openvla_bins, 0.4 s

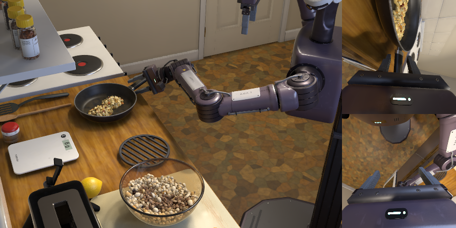R 274 -317 1671, 0 82 57, -36 53 -77, 110. L -154 -114 1969, -89 29 36, -41 -84 -36, 45. Camera 1069, 0 -82 -57

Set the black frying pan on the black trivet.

128 128 128 128 128 128 255 128 128 127 123 97 122 103
